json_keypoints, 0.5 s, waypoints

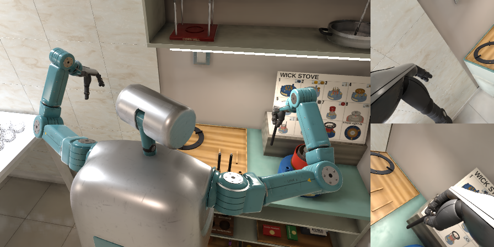R 561 -360 258, -1 1 -100, 93 36 -1, 3, tips 16 37 124, 24 55 125, 6 55 126. L 432 449 357, 0 0 -100, -100 0 0, 96, tips 15 12 123, 21 -106 124, 4 -106 125. Base. Camera -368 -271 940, 74 26 -62, 32 -95 -2
{"right": {"points": [562.3, -360.8, 378.4, 550.5, -364.0, 258.5, 572.2, -355.7, 258.4], "thumb": [15.6, 36.8, 124.4], "index": [24.2, 55.4, 125.4], "middle": [6.1, 54.7, 125.6]}, "left": {"points": [432.0, 449.0, 476.6, 374.0, 449.0, 356.6, 490.0, 449.0, 356.6], "thumb": [15.2, 11.9, 123.1], "index": [21.2, -105.6, 124.3], "middle": [4.1, -106.2, 125.3]}, "base": [0.0, 0.0, 0.000]}

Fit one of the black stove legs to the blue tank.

{"right": {"points": [606.8, -526.7, 359.6, 597.8, -525.5, 239.6, 617.6, -528.2, 239.7], "thumb": [16.5, 44.4, 122.3], "index": [22.7, 50.9, 124.5], "middle": [5.9, 51.2, 124.2]}, "left": {"points": [431.7, 448.9, 476.9, 373.7, 448.9, 356.9, 489.7, 448.9, 356.9]}, "base": [-0.1, -0.2, 0.000]}
